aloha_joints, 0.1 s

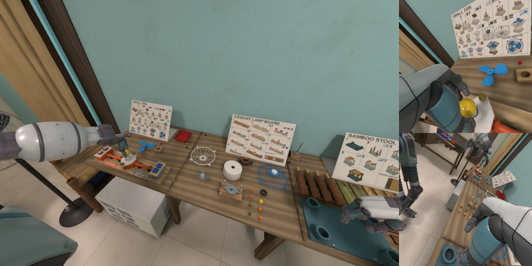R joints 73 85 -76 108 119 -63 -74, 485 -428 1020, 0 -1 -100, 8 100 -1, 27, tips 21 25 154, 22 91 155, 9 55 92. L joints 84 89 -100 101 43 -52 83, 553 698 938, 2 -1 -100, -69 -73 0, 51, tips 21 -22 153, 34 -93 154, 9 -94 154. Torso joints 555. Base. Camera 128 29 1550, 76 27 -60, 34 -94 0
[1.468, 1.547, -1.739, 1.760, 0.755, -0.900, 1.450, 0.43, 0.021, -0.022, 0.153, 0.034, -0.093, 0.154, 0.009, -0.094, 0.154, 1.266, 1.483, -1.330, 1.891, 2.081, -1.103, -1.290, 0.23, 0.021, 0.025, 0.154, 0.022, 0.091, 0.155, 0.009, 0.055, 0.092, 0.555, 0.000, 0.000, 0.000]

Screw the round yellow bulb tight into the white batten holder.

[1.546, 1.457, -1.801, 1.739, 0.773, -1.221, 1.823, 0.43, 0.021, -0.021, 0.153, 0.034, -0.093, 0.154, 0.009, -0.094, 0.154, 1.267, 1.483, -1.329, 1.890, 2.082, -1.104, -1.291, 0.23, 0.022, 0.025, 0.154, 0.022, 0.091, 0.155, 0.009, 0.055, 0.092, 0.555, 0.000, 0.000, 0.000]
